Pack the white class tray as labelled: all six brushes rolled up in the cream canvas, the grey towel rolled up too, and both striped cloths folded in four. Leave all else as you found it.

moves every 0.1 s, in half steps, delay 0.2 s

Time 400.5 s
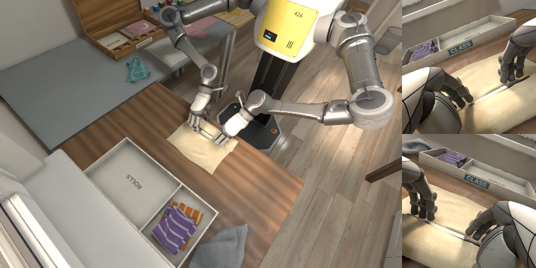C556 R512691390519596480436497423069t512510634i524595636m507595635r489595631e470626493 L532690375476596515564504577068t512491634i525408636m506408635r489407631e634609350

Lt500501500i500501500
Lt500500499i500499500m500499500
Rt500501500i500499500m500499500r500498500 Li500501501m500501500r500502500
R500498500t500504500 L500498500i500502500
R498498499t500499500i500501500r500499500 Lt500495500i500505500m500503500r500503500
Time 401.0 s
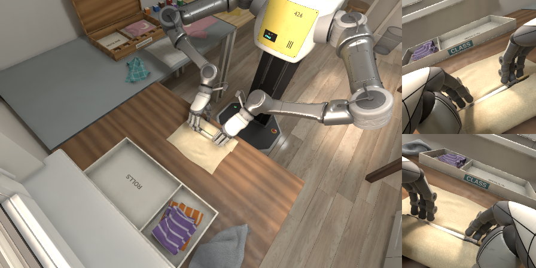C556 R512691390519596480436496423070t512508634i524594636m507594635r489594631e470626493 L532690375476596515564504577066t512491634i525408636m506408635r489408631e634609350

R499498497499500502500t500502500i500498500m500498500r500498500 L498498499t500491500i500507499m500504499
Rt500503500r500497500 L499498497497500501500t500493501i500505500m500504500r500503500
R500498500t500499500i500501500m500499500r500499500 L499498497t500492500i500506500m500505500r500508500
R498498499t500502500i500499500m500497500r500497500 Lt500495500m500504500r500509500
R499498497t500499500i500501500m500499500r500497500 L498498499t500501500i500499500m500501500r500504500
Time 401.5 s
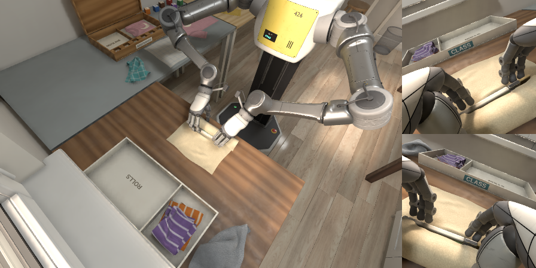C556 R511691389519596479437496423065t512511634i524592636m507592635r489591631e470626493 L531690374476596514564505577052t513483634i525416635m506414635r489413631e633609350

Rt500505500i500498500m500499500r500496500 Lt500501500i500501500
R498498499t500501500m500498500r500499500 L499500497t500499500i499500500m500501500r500498500
R498498499497500501500t501504500i500496500m500495500r500497500 L499500497t500497500i500502500m500502500r500500501
R499498497t501504500i500496500m500495500 L499498497m500501500r500503500
Ri500496500m500495500r500496500 L499498497497500501500t501492499i500504500m500502500r500505500
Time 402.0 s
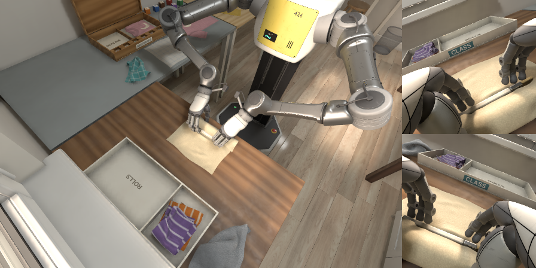C556 R511690388518596479437495423060t512513634i524590636m507588635r489587631e470627493 L530690373476596514564505577051t513484634i525416635m506416635r489416631e633609350

R498498499t501504500i500495500 Lt501490499i500505500
R498498499t500501500i500499500m500499500r500497500 L500500500t501490499m500502500r500502500
Rt500506499i500498499m500498499r500496500 L500498500t501489499i500505499m500503500
Rt501510499i500496499m500496499r500496500 Lt501489499r500502499
Rt501510499r500499500 Lt501489498i499505499m500503499
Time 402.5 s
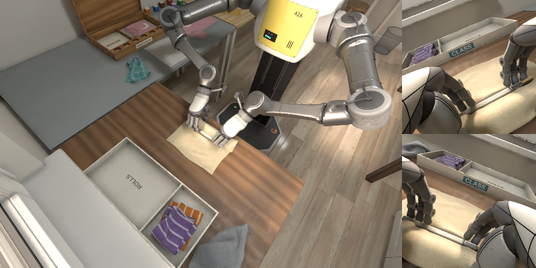C556 R510690388518596479437495423053t513516634i524585635m507584635r489583631e470627493 L530690373475596513564506577049t513483634i525418636m506417635r489418632e633610350

Rt500508499r500499500 Lt501489498
R502500501t500507499m500497500 Lt501490499i499505500r500501500
Rt500507500m500496500 Lt500492500i500504500
Rt500505500 Lt500492500m500502500
Rt500504500 Lt501492499i500504499m500503500
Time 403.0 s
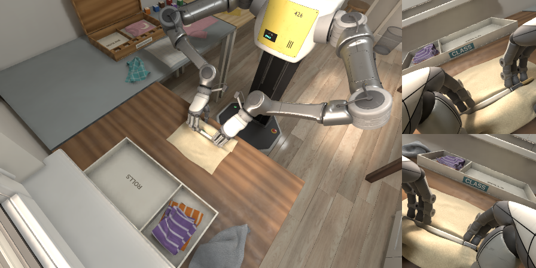C556 R510690388518596479437495423047t513519634i524582635m507583635r489583632e470627493 L530690373475596513564506577046t513481634i525419636m506418635r489418631e633609350

Rt500503500 Lt501491499
Ri500500501m500497500 Lt501492499
Rt500501500i500502501m500500499r500501500 L501502503t500495499i500501500m500501500r500499500
R501502503t500500499m500501500r500502500 L503502503t500499500i500498500m500499500
R501500503t499495500i500506500m500506500r500506500 L503500503503500499500t499504500i500493500m500495500r500494500
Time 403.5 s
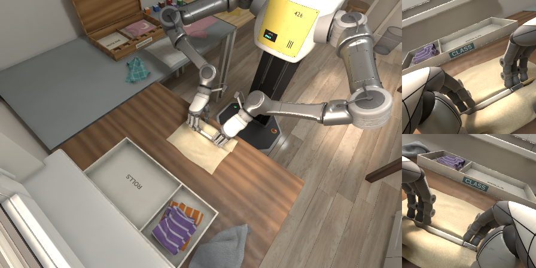C556 R510690388518596479437495423048t513518634i524582636m507582635r489583632e470626493 L530690373475596513564506577046t513481634i525419635m506418635r489418631e633609350

R501498503503500499500t500499500i500502500m500502500r500502500 Lt500501500i500497500m500499500r500498500
Rt499496500i500504500m500504500r500504500 L501496503503500499500t499505500i500496500m500496500r500496500
R502492501t500498500i500501500m500502500r500501500 L501492503t500502500i500499500m500499500r500499500
R502484501503500499500t499496500i500504500m500504500r500504500 L502482501501500498500t499504500i500496500m500496500r500496500e492476499
R499474502t500499500i500501500m500501500r500501500e494470492 L502472501501500496500t500501500i500499500m500499500r500498500e493468502
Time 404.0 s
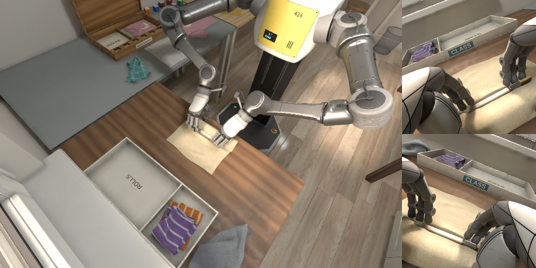C556 R510690388519596480436496423057t513514634i524587636m507588635r489588632e470626493 L530690373476596515564504577056t513485634i525413635m506413635r489413631e633609350

R497462501504500499500e495462490 L500462500502500494500t500501500i500499500m500499500e494462500
R497458501t500502500r500499500e497466491 L501458498t500499500i500501500m500501500r500501500e492460499
R496462501506500502500t500506500i500498500m500499500r500499500 L501464496499500496500e494462500
R492472499505500504500t500502500m500498500r500498500 L499472491497500495500
R482482490505500504500t500499500i500499500m500499500r500499500 L492482480496500494500i500501500r500501500
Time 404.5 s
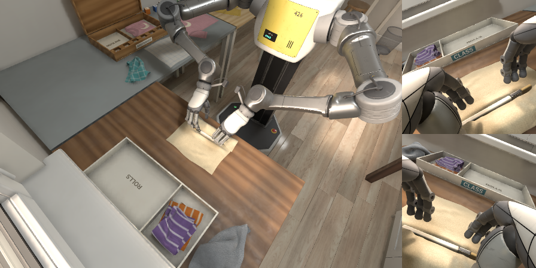C556 R509681388519597484436500423057t513515634i524588636m507588635r489589632e469617491 L530681372480597516564501577058t513486634i525412635m506412635r489412631e632598350

R470490482504500506500t500499500m500499500r500499500 L485490470496500494500t500499500r500501500
R458492474502500507500i500499500m500499500r500499500 L476494457495500496500t500495500i500503500m500502500r500501500
R451496469504500508500r500498500 L470496448493500496500t500498500i500502500r500501500
R450496465504500508500t500505500i500497500m500498500 L469496448493500496500i500501500m500501500e465486510
R454496466502500507500t500501500i500499500e506488475 L470496450493498496500m500501500r500501500e466488508
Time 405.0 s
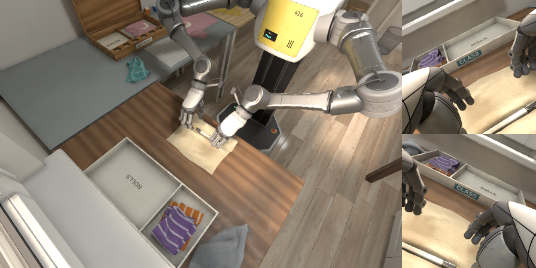C556 R500679382514598488436499423055t513515634i524586636m507587635r489587632e469612488 L525679362485598512564501577053t513483634i525415635m506414635r489413631e628594351

R461502473502500507500m500499500e507492477 L476500457493498496500r500501500e475500507
R466506476502500507500t500499500e509500480 L480506464492500498500r500501500e472508508
R469516479500502506500e509508478 L483516467494500498500r500501500
R471522480500502506500e511516480 L483522469496500499500
R473528481501500504500i500499500r500499500e512524483 L485530470496500499500t500499500i500501500
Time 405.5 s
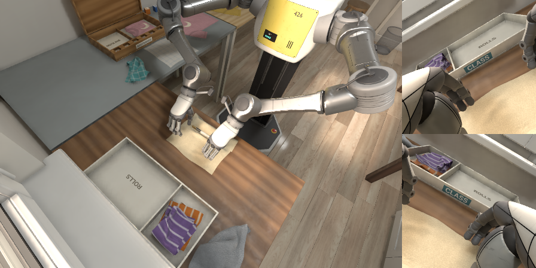C556 R489681375509599490436498423053t513516634i524585636m507585635r489586632e471611482 L518680350489599506564502577053t513484634i525415635m506415635r489414631e621593353

R478528484501500504500e511522485 L489526475496500499500
R490516493e508516488 L495516488
R498502499e503502490 L501502498497500501500
Re502500494
hold
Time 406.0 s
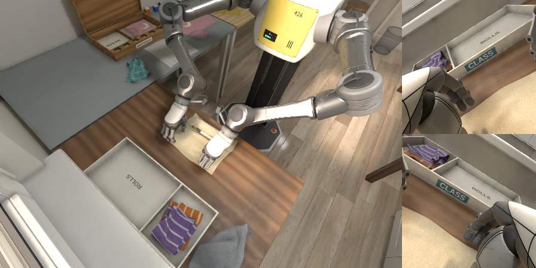C556 R484686371506599491436497423052t513516634i524585636m507585635r489585632e472614479 L516686345490599504564503577052t513483634i525415635m506415635r489414631e618597354

hold
R517486514497500497500 L513488519501500503500
R533472528495500496500 L526474536503500505500m500501500r500501500
R541468536494500498500t500501500m500499500 L533470542502500507500
R543474537494500498500i501499500r500499500 L533474542502500507500r500501500
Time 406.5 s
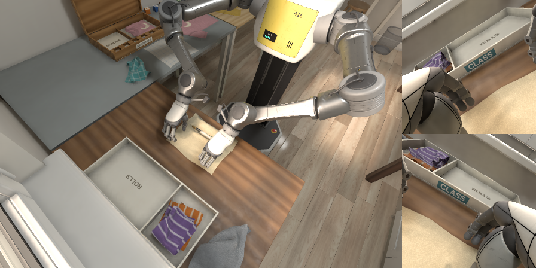C556 R487684374507599489436496423052t513516634i524584636m507585635r489585632e471613482 L518683348488599505564504577051t513483634i525415635m506415635r489415631e622596353

R540484534495498496500t500504500i500497500m500499500 L531482541502500507500t500499500i500501500m500501500e525496493
R538492531494498498500t500501500i500499500m500499500r500499500 L529490539502500507500r500501500
R536496533494500500500m500499500 L529496539500500506500i500501500
R538498533492500499500t500501500m500499500r500499500e496516518 L531500541498500506500t500499500i500501500m500501500r500501500
R537500535491500501500t500501500m500499500e496516518 L531502541496502507500i500501500
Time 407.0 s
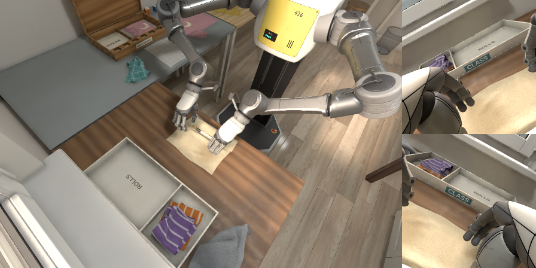C556 R497680383508598483436492423049t513518634i525583636m507584635r489584632e469615490 L526679359481598505563508577050t513482634i525416635m506416635r489416632e630597350

R537504535491500503500i500499500m500499500r500498500e499522516 L531504541493502508500t500499500i500502500m500501500r500501500
R537508535490498505500m500499500 L531508540493500508500t500495500i500502500m500501500r500501500
R537512535489498507500t500501500i500498500m500498500 L531512541493500510500t500498500m500501500r500502500
R537518535489500509500t500505500i500497500 L531516541490500511500m500501500e508538501
R534518532489500509500t500501500i500499500m500499500 L528518538489500509500
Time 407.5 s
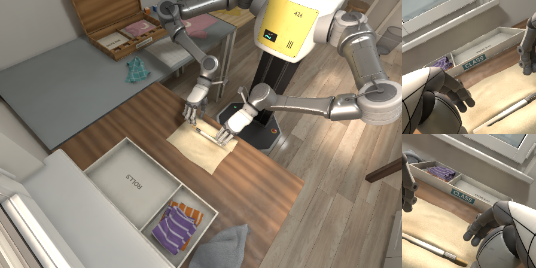C556 R507681391504596473437482424046t513519634i525582636m507582635r489582632e468622495 L534681370473596499563519576044t514479634i525419635m506418635r489417632e636604350

R521510519492500506500 L517512525494502506500
R508504507
L502500501500500500500
hold
hold
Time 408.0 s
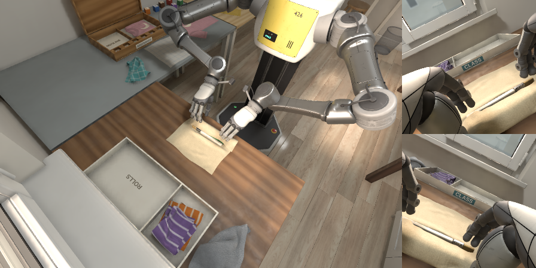C556 R511683395500595467438474426044t514520634i525581636m507581635r489582632e469628497 L537683375468594494562526574045t514479634i525419635m506418635r489418632e637610350

R499500497501500498500t500499500i500502500m500502500r500501500 L498500499503500499500t500502500i500499500m500499500r500499500
R496502492501500496500 L495502496504500499500
R497502491502498494500t499495500i500505500m500505500r500504500 L491502495504500499500t499505500i500495500m500495500r500495500
R497502491504498495500t500499500i500501500m500501500r500501500 L491504495504500499500t500501500i500499500m500499500r500499500
R497504491504500495500t499496500i500503500m500503500r500504500 L493504496505500497500t499503500i500496500m500497500r500496500
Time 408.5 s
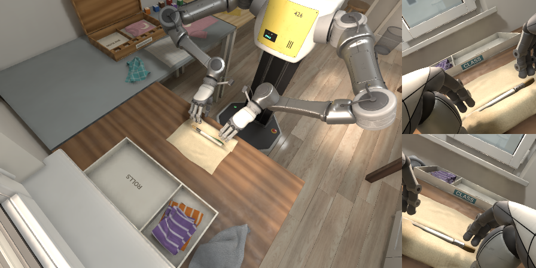C556 R511684394503595468438477425049t513519634i525584636m507584635r489584632e469628497 L536684374469595497562523575049t513482634i525417635m506417635r489416632e636609350

R499504491504500493500t500499500i500501500m500501500r500501500 L494504498507502498500t500501500i500499500m500499500r500499500
R498504493504500493500t499495500i500504500m500504500r500504500e498488493 L494502498507502498500t499504500i500496500m500496500r500495500
R497504495504500495500t500499500i500501500m500501500r500501500 L497504497507500498500t500501500i500499500m500499500r500499500
R497504497504500495500t499496500i500504500m500503500r500504500 L497506497506500496500t499504500i500496500m500497500r500497500
R499504497506500494500t499494500i500506500m500506500r500506500 L499506497506500496500t499506500i500494500m500494500r500494500
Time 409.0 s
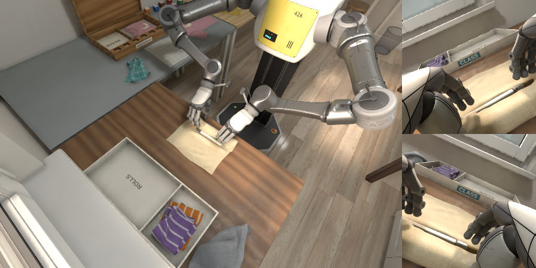C556 R510686392508596472437484424057t513514634i525587636m507588635r489588632e469626495 L534686373471596503563517576057t513486634i525413635m506413635r489412632e636609350

R498506499508500494500t499491500i500509500m500509500r500509500 L498506499508500494500t499508500i500492500m500492500r500492500
R501508498508500494500t500499500i500500499m500501500r500500499 L500508500509500492500t500500499i500500499m500499500r500500499
R501510498509500492500t500499500i500501500m500501500r500501500 L501510498509500492500t500501500i500499500m500499500r500499500
R498508499509500492500t500499500i500502500m500501500r500502500 L499510497509500492500t500501500
R498506499508500494500r500503500 L498506499509500492500r500498500e489486501
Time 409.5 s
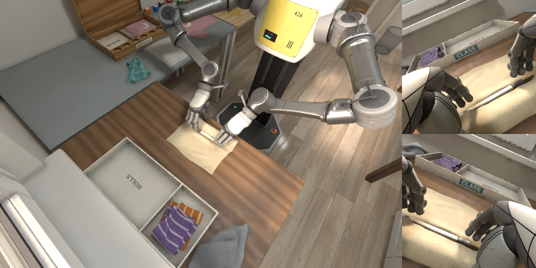C556 R510689391515597480436493423068t512509634i525592635m507593635r489593631e469624494 L534689373477597510564508577066t512490634i525408635m506407635r489407631e635607350

R500504500506500496500t500500499i500500499m500501500r500500499 L500504500506500494500i500501500r500501500
R500502500503500497500i500499500m500499500r500499500 L500502500503500497500t500495500i500503500m500502500
R500500500503500499500m500498500r500499500 L498498499t500500499i500501500m500501500
R499498497t500501500i500499500m499500500r500497500 L498496499501500498500t500498500i500503500m500503500r500503500
R499498497501500498500t500506501i500496500m500499500r500494500 L499498497t500498500m500502500r500505500
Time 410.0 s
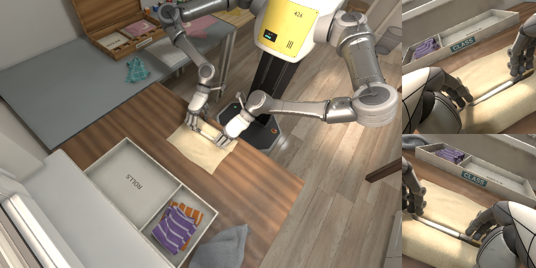C556 R509690391519597485436500423070t512508633i525595635m507594635r489595631e469622493 L533690372481597515564501577066t512490634i525408635m506408635r489407632e633605350

R499498497501500498500t500502501i500499500m500498500r500499500 L499498497t500493500i500505500m500503500
Rt501504500i500497500m500495500r500498500 Lt500498500i500502500r500501500
R500496500t501503500i500495500m500495500r500497500 L498496499502500501500t501497500i500504500m500505500r500503500
R499496497503500499500m500495500r500495500 L499496497503500499500t500498500i500502500m500501500r500504500
R497496497506500496500t500501500i500499500m500499500 L499496497506500496500t500492499i500504499m500502499
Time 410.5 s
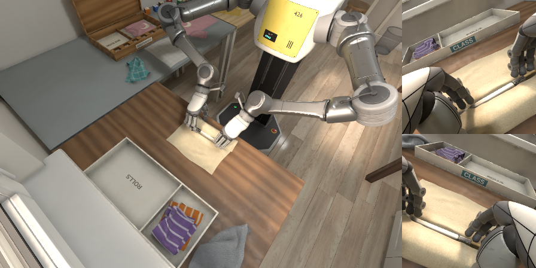C556 R509690390519597485436501423060t512513634i525590635m506590635r489590631e469622492 L533690372482597516564500577058t513486634i525412635m506412636r489411632e633604350

R499496497508500494500t500506500i500498500m500498500r500498500 L499496497508500494500t500499500i500502500m500503500
R499494497509500492500t500502500i500498500m500498500 L499496497509500492500t500499500m500501500r500503500
R499494497511500491500t500502500r500496500e501476484 L499494497509500490500t500496500i500504500m500503500r500505500e482470505
R496494499509500492500t500506499i500495499m500496499r500494500 L497494497509500490500t500499500i500502500r500501500
R499494497506500494500t500502500i500497500m500497500r500498500 L497494497508500494500t500498500r500502500
